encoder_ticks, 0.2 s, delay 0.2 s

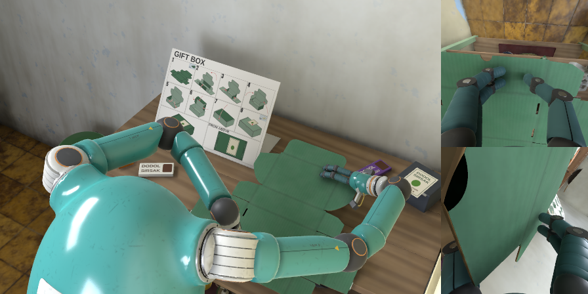R joints 70 52 -24 46 118 -75 -120, 673 -262 832, 27 84 -47, -44 54 71, 80, tips 0 -49 146, 12 48 146, -12 48 147. L joints 108 12 -89 110 64 -84 33, 309 -125 753, 21 -6 -98, 1 100 -6, 30, tips 0 24 145, 12 -23 147, -12 -23 147. Torso joints 396. Base. Camera -581 -607 2032, 65 39 -65, 52 -86 0
2848,2640,1773,2576,3393,1193,688,80,0,-49,146,12,48,146,-12,48,147,3272,2188,1038,3296,2780,1092,2429,30,0,24,145,12,-23,147,-12,-23,147,396,0,0,2048

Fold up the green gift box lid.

2852,2658,1742,2668,3399,1236,777,80,0,-49,146,12,48,146,-12,48,147,3303,2191,1049,3331,2765,1060,2458,30,0,24,145,12,-23,147,-12,-23,147,395,0,0,2048
